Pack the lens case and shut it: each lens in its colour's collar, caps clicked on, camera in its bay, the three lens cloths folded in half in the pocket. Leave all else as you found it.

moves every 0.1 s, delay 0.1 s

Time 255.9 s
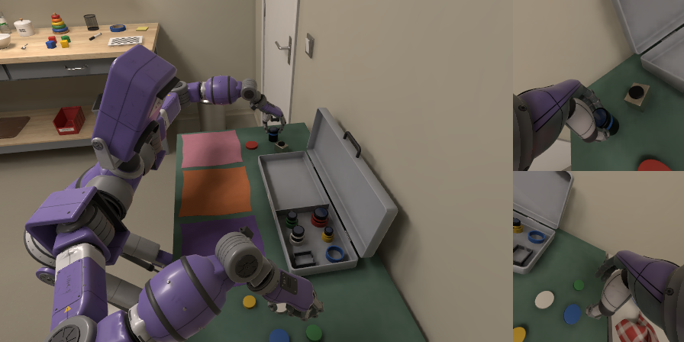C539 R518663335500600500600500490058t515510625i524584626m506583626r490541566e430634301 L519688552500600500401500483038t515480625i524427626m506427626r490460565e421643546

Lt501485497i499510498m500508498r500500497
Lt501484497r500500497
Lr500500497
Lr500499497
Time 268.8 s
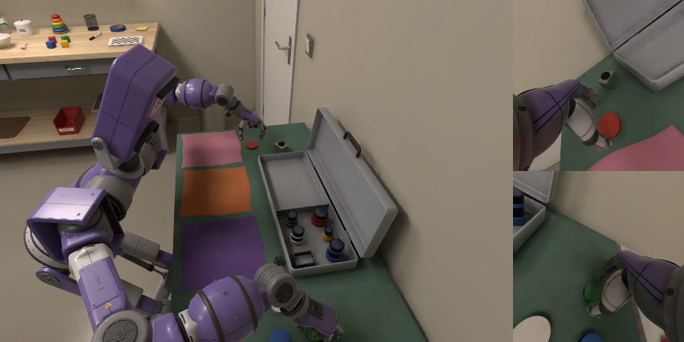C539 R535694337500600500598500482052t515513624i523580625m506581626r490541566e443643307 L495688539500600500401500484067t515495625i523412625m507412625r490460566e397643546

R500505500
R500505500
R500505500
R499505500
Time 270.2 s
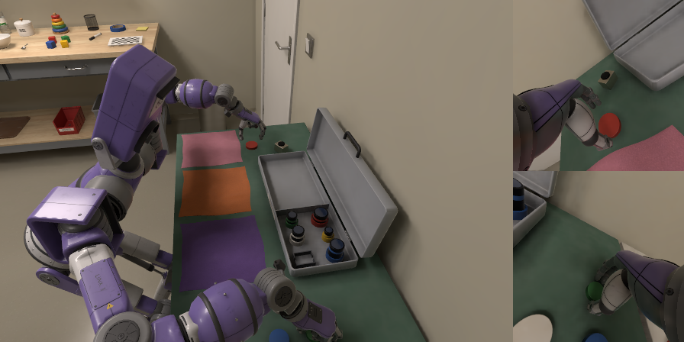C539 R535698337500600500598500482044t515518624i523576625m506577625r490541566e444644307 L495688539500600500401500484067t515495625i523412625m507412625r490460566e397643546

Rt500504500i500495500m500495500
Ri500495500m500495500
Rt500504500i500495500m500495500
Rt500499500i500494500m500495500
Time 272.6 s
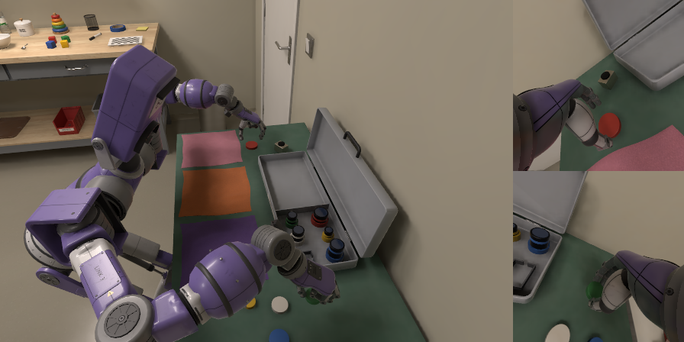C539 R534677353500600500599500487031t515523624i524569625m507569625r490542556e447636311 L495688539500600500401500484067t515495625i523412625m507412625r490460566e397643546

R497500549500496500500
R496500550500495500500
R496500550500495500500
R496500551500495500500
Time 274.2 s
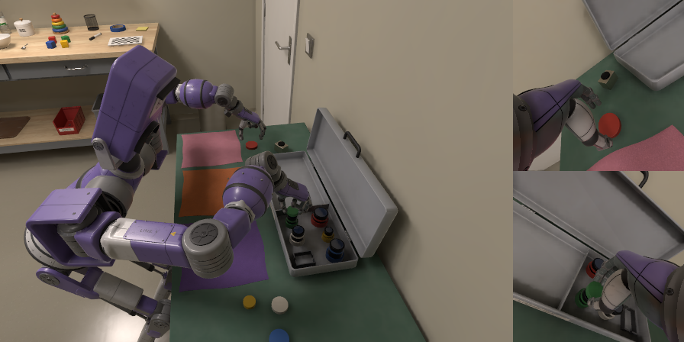C539 R529683424500600500600500508031t516523624i524569625m506568625r490543555e475635352 L495688539500600500401500484067t515495625i523412625m507412625r490460566e397643546

hold
R500500499
hold
hold
hold
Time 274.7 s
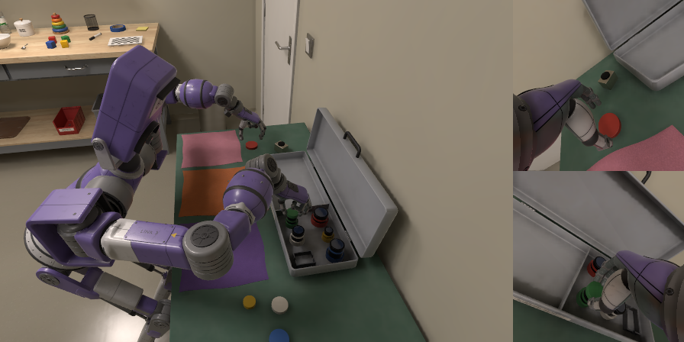C539 R529683424500600500600500508031t516523624i524569625m506568625r490543555e475635352 L495688539500600500401500484067t515495625i523412625m507412625r490460566e397643546

hold
R500501500
R499502500
hold
R500502500t502528491
R500502500
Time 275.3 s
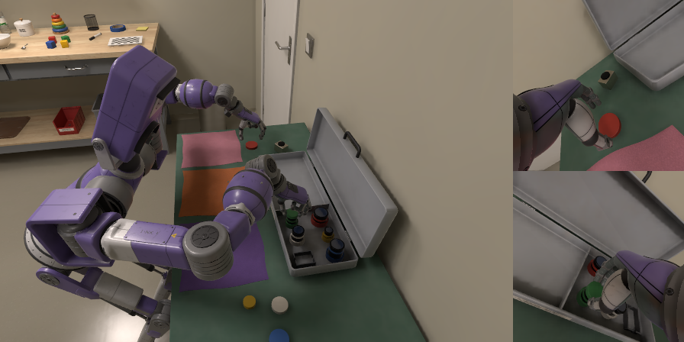C539 R529684424500600500600500508031t516523624i524569625m506568625r490543555e475635352 L495688539500600500401500484067t515495625i523412625m507412625r490460566e397643546

R500503500
hold
R500502500
R500502500
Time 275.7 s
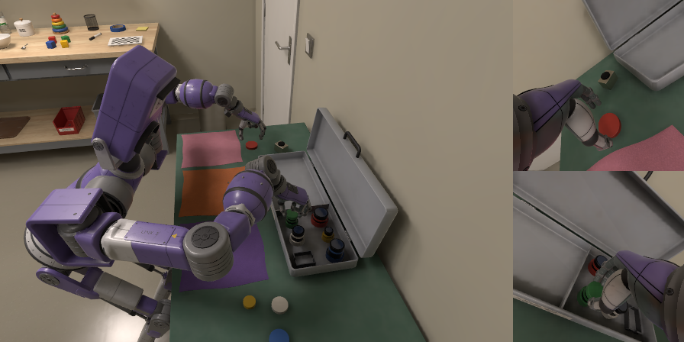C539 R529685424500600500600500508031t516523624i524569625m506568625r490543555e475636352 L495688539500600500401500484067t515495625i523412625m507412625r490460566e397643546

R500503500
R500503500
R500502500
R500503500
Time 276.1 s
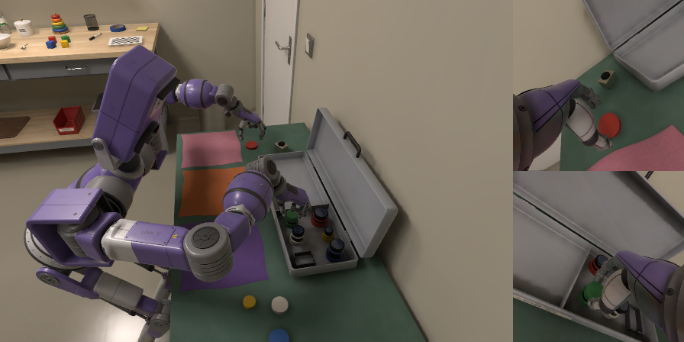C539 R529686424500600500600500508031t516523624i524569625m506568625r490543555e475636352 L495688539500600500401500484067t515495625i523412625m507412625r490460566e397643546

R500504500 L500500500
R500504500t501528491
R500505500
R500506500
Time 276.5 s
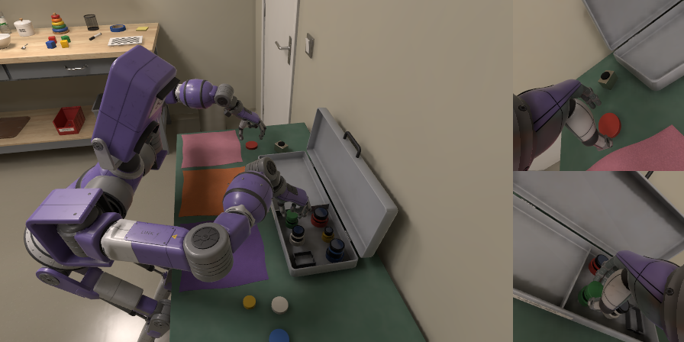C539 R529686424500600500600500508031t516523624i524569625m506568625r490543555e475636352 L495688539500600500401500484067t515495625i523412625m507412625r490460566e397643546

hold
hold
R500506500t503532489i498484496m500485495
R500507500t504537486i498481494m500483493
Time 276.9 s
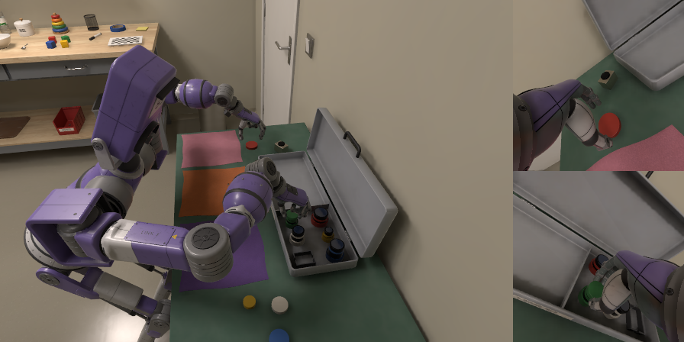C539 R529686424500600500600500508030t515523624i524569625m506568625r490543555e475637352 L495688539500600500401500484067t515495625i523412625m507412625r490460566e397643546

R500508500t504538485
R500508500
R500509500t505538485
hold
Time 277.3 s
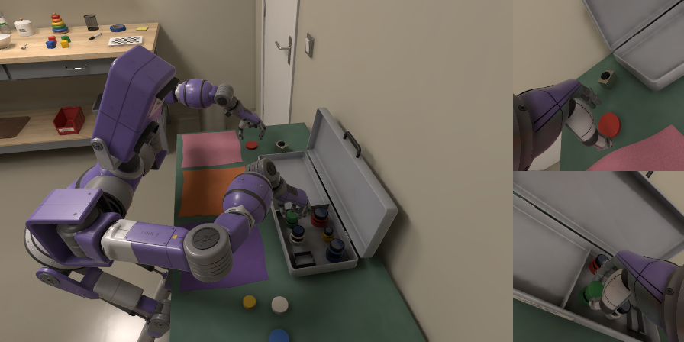C539 R529687424501600500600499508030t514523624i525568625m506568625r490543555e475637352 L495688539500600500401500484067t515495625i523412625m507412625r490460566e397643546

R500510499
hold
hold
R499510500
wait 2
R500504500
R499506500t506538485
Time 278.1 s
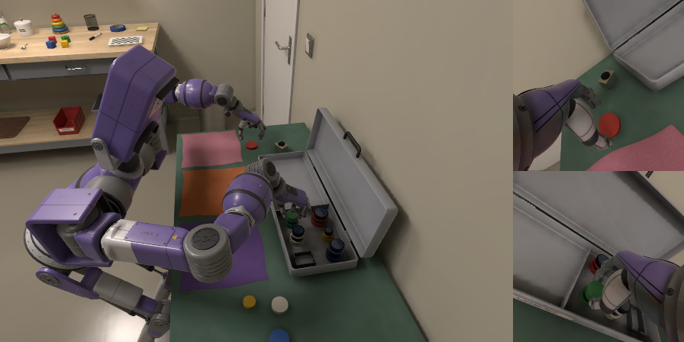C539 R529687424501600500600499508030t514523624i525568625m506568624r490543555e475637352 L495688539500600500401500484067t515495625i523412625m507412625r490460566e397643546

R499505500
R499504500
hold
hold
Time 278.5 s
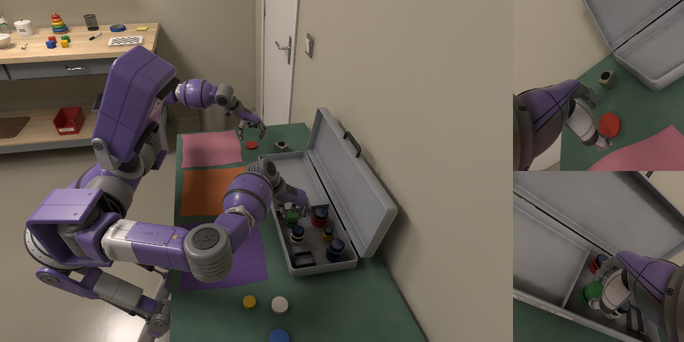C539 R529687424500600500600499508030t515523624i525568625m506568625r490543555e475637352 L495688539500600500401500484067t515495625i523412625m507412625r490460566e397643546

hold
hold
Rt507538484
hold
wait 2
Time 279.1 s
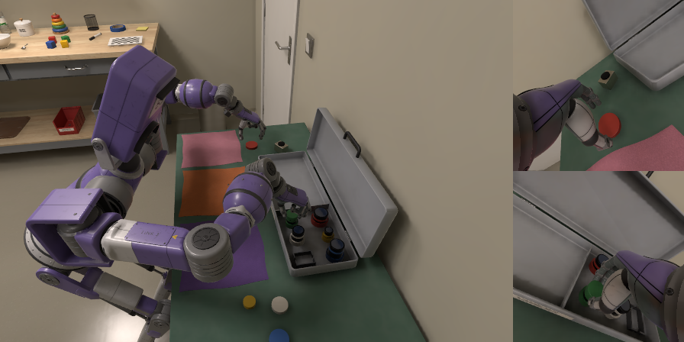C539 R529687424500600500600500508030t517524624i525569625m506568625r490543555e475637352 L495688539500600500401500484067t515495625i523412625m507412625r490460566e397643546

hold
R500502500
R500500500
R500498500
R499496500t504537485i496479494
hold
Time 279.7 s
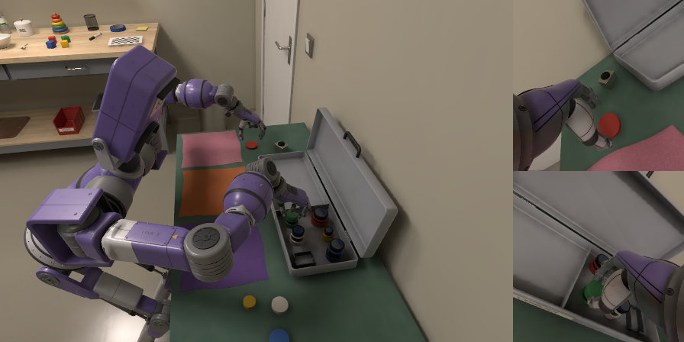C539 R529686424500600500600500508030t518524624i525570625m506568625r490543555e475636352 L495688539500600500401500484067t515495625i523412625m507412625r490460566e397643546

R500498500
R500499500
Rt501537485
hold
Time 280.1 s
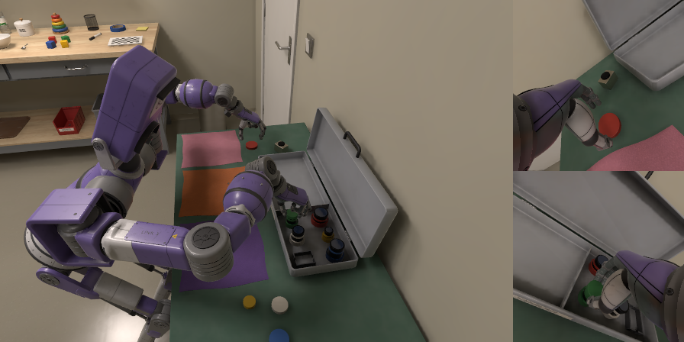C539 R529686424500600500600500508030t519524624i523570626m506568625r490543555e475636352 L495688539500600500401500484067t515495625i523412625m507412625r490460566e397643546

hold
hold
R500500500
R500501500
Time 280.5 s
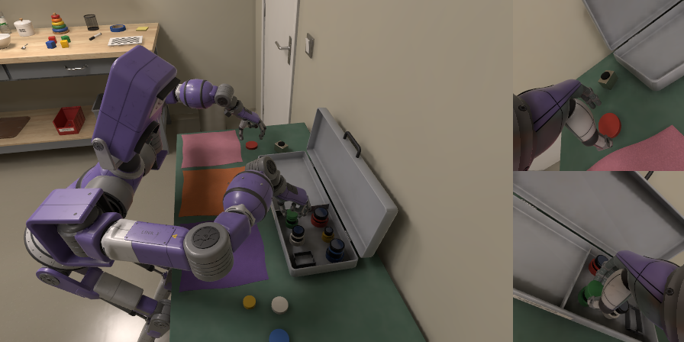C539 R529686424500600500600500508030t518524624i523570626m506568625r490543555e475636352 L495688539500600500401500484067t515495625i523412625m507412625r490460566e397643546

R500502500
R500503500
R500503500t501537485
hold
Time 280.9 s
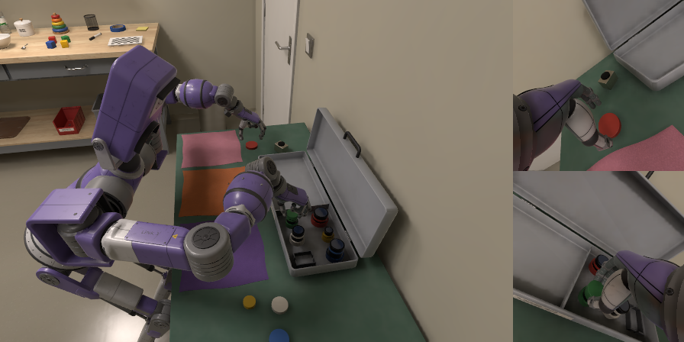C539 R529686425500600500600500508030t518524624i523570626m506568625r490543555e475636352 L495688539500600500401500484067t515495625i523412625m507412625r490460566e397643546

hold
hold
Rt501525492i499486496m500488496
Rt500506499i500497499m500497499
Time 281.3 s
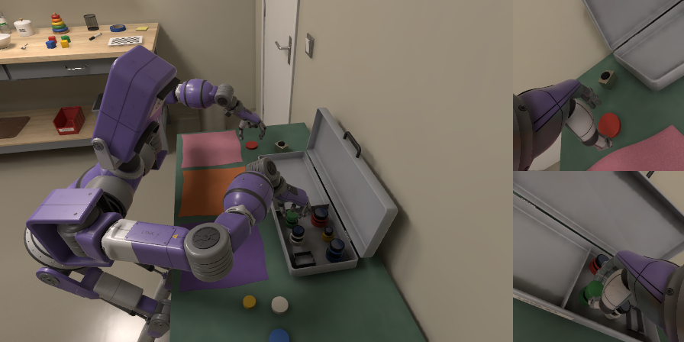C539 R529686425500600500600500508030t516524624i523570625m506568625r490543555e475637352 L495688539500600500401500484067t515495625i523412625m507412625r490460566e397643546

Rt500499500i500501500m500501500
Rt500499500i499502500m500501500
R500501500t500499500i499502500m500502500
Rt500499500i500502500m500502500
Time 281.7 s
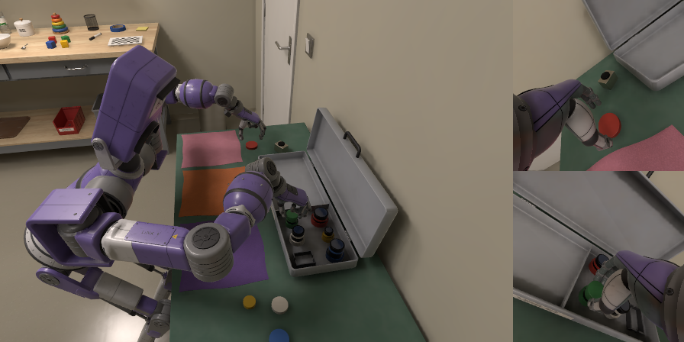C539 R529687424500600500600500508035t516521624i523572625m506570625r490543555e475637352 L495688539500600500401500484067t515495625i523412625m507412625r490460566e397643546

Rt500494500i500506500m500507500r500499502
Rt500493500i500506500m500507500r500499505
Rt500495500i500504500r500499505
Rt499499500r500499505
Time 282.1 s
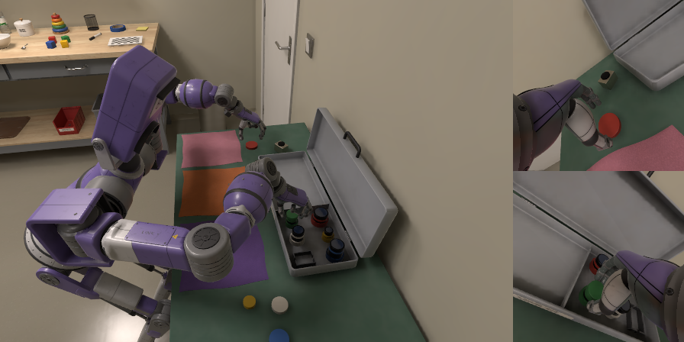C539 R529687424500600500600500508045t516516624i523577625m506576625r490542558e475637352 L495688539500600500401500484067t515495625i523412625m507412625r490460566e397643546

Rr500499505
Rr500499504
Rr500499503
hold
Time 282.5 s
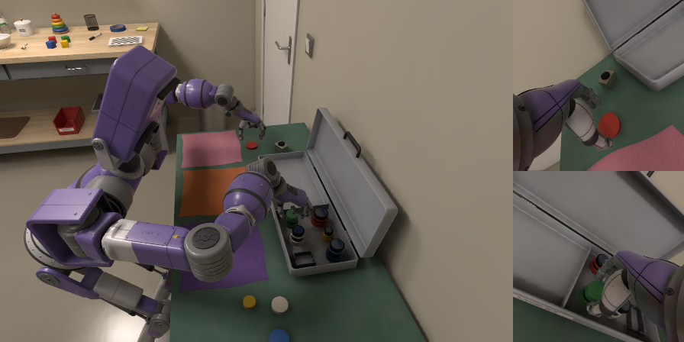C539 R529687424500600500600500508048t515515624i523578625m506578625r490541564e475637352 L495688539500600500401500484067t515495625i523412625m507412625r490460566e397643546

hold
R500487500t500496500i501504500m500504500
R499476497i501505500m500505500
R496473483
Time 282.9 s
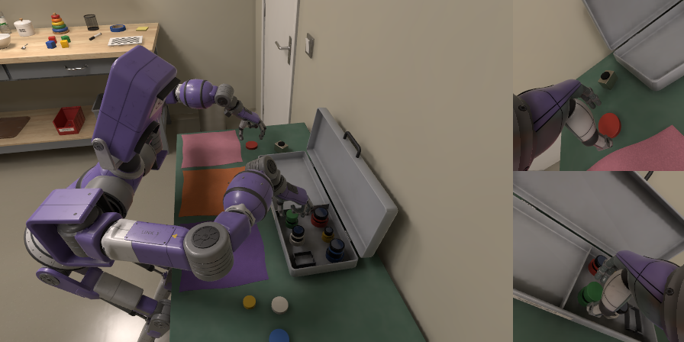C539 R529683424500600500600500508052t515513624i524580625m506580625r490540566e475636352 L495688539500600500401500484067t515495625i523412625m507412625r490460566e397643546

R493480467500501500500
R492488455
R491497451500502500500
R490500450500502501500
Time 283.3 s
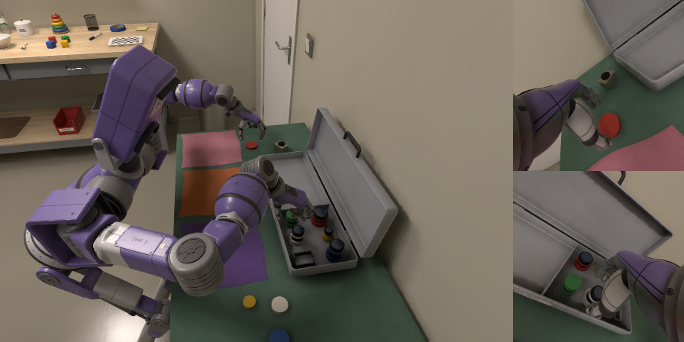C539 R525676408501600500600499506056t515511624i524583625m506583625r490540566e469632337 L495688539500600499401500484067t515495625i523412625m507412625r490460566e397643546

R490501448500502501500
R490501447500502501500
R490502449
R489501448499502500500
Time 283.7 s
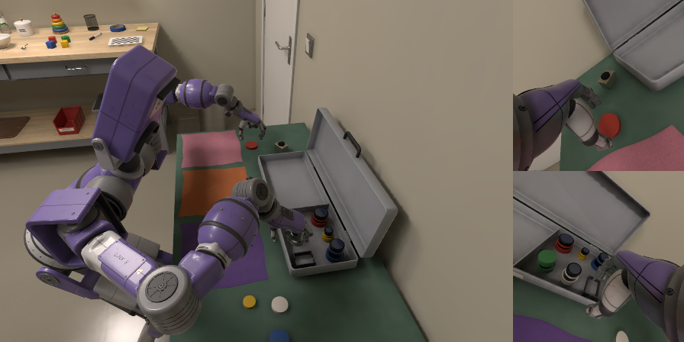C539 R522677389500600500600500504057t515511624i524583625m506583625r490540566e461634324 L495688539500600499401500484067t515495625i523412625m507412625r490460566e397643546

R489501448499502500500e465502466
R490501448500502500500
R491503450500502501500
R491511454500502501500
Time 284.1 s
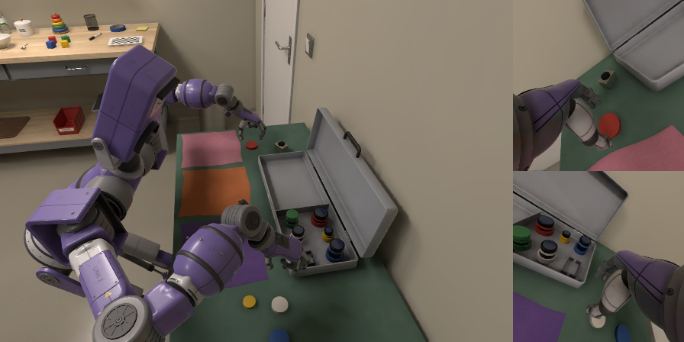C539 R517677368500600500600500501057t515511624i524583625m506583625r490540566e447635310 L495688539500600499401500484067t515495625i523412625m507412625r490460566e397643546

R492521463
R495533478
R499538492
R501535500
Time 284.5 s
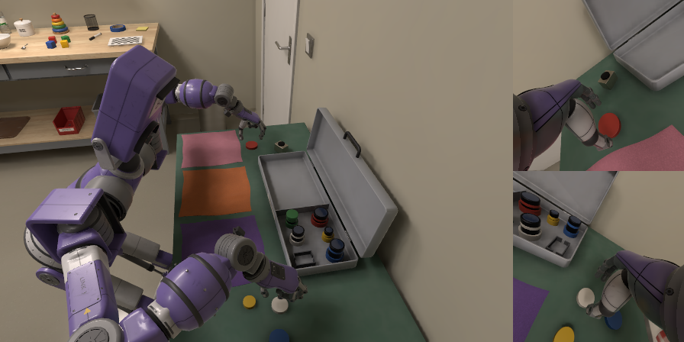C539 R515687355500600500600500500057t515511624i524583625m506583625r490540566e436640303 L495688539500600499401500484067t515495625i523412625m507412625r490460566e397643546

R500527500
R500514500
R500505500
hold
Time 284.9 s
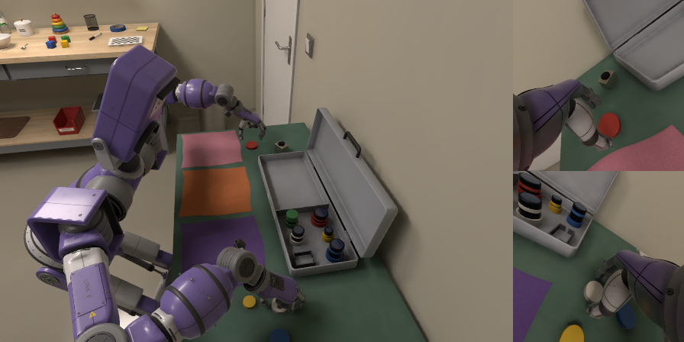C539 R515696355500600500600500500057t515511624i524583625m506583625r490540566e436645303 L495688539500600500401500484067t515495625i523412625m507412625r490460566e397643546

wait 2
R500501500
R500503500
R501505500e502498501
R501504499
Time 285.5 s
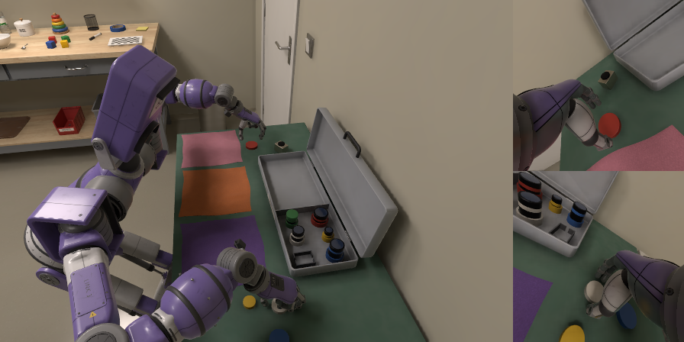C539 R515697355500600500600500500057t515511624i524583625m506583625r490540566e436645303 L495688539500600500401500484067t515495625i523412625m507412625r490460566e397643546

hold
R500501500
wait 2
Rt500506500i500495500m500495500
hold
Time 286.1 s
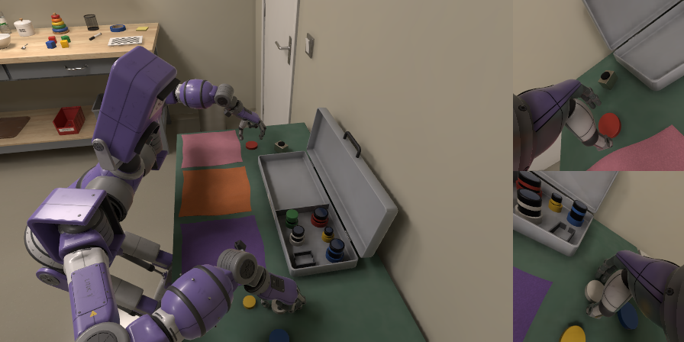C539 R515698355500600500600500500056t515511624i524583625m506582625r490540566e436644303 L495688539500600500401500484067t515495625i523412625m507412625r490460566e397644546

Rt500506500i500495500
Rt500504500i500495500m500495500
Rt500504500i500495500m500495500
Ri499495500m500495500
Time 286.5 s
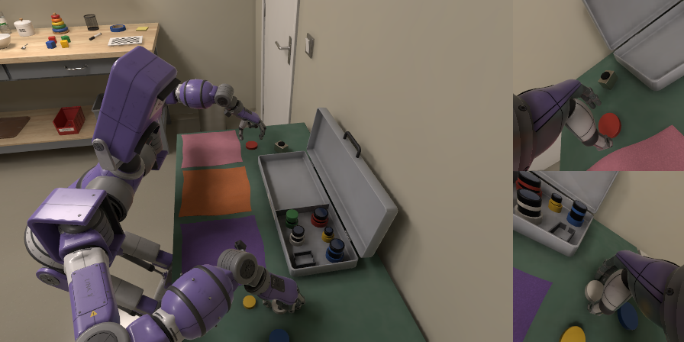C539 R515698355500600500600500500045t515518624i524579626m506577625r490540566e436644303 L495688539500600500401500484067t515495625i523412625m507412625r490460566e397644546

Rt500504500i499494500m500495500
Rt500499500m500501500
Ri500494500m500501500
Ri500494500
